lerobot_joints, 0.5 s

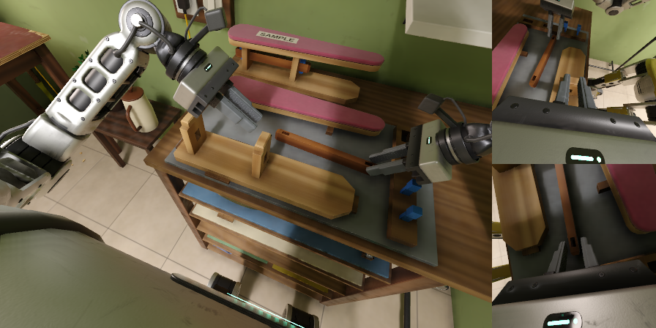R joints 32 32 -25 98 -108 90 -49, 465 -136 842, 7 58 -81, 99 -12 0, 27. L joints 29 44 -18 116 -79 85 -46, 379 120 959, -3 -82 -57, -100 4 0, 16. Torso joints 367. Base. Head 21 55. Camera 108 26 1230, 54 21 -82, 36 -93 0
{"right_j1.pos": 32.3, "right_j2.pos": 31.8, "right_j3.pos": -25.3, "right_j4.pos": 97.7, "right_j5.pos": -108.1, "right_j6.pos": 89.9, "right_j7.pos": -49.5, "right_grip.pos": 24, "left_j1.pos": 28.7, "left_j2.pos": 43.5, "left_j3.pos": -17.5, "left_j4.pos": 115.9, "left_j5.pos": -78.8, "left_j6.pos": 85.3, "left_j7.pos": -45.6, "left_grip.pos": 14, "t1.pos": 367.2, "forward.pos": 0.0, "left.pos": 0.0, "turn_left.pos": 0.0, "pan.pos": 21.1, "tilt.pos": 54.6}

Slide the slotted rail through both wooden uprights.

{"right_j1.pos": 32.4, "right_j2.pos": 31.7, "right_j3.pos": -25.6, "right_j4.pos": 98.0, "right_j5.pos": -108.5, "right_j6.pos": 90.0, "right_j7.pos": -49.1, "right_grip.pos": 7, "left_j1.pos": 28.7, "left_j2.pos": 43.5, "left_j3.pos": -17.5, "left_j4.pos": 115.9, "left_j5.pos": -78.8, "left_j6.pos": 85.3, "left_j7.pos": -45.6, "left_grip.pos": 14, "t1.pos": 367.2, "forward.pos": 0.2, "left.pos": 0.0, "turn_left.pos": 0.0, "pan.pos": 20.9, "tilt.pos": 54.4}
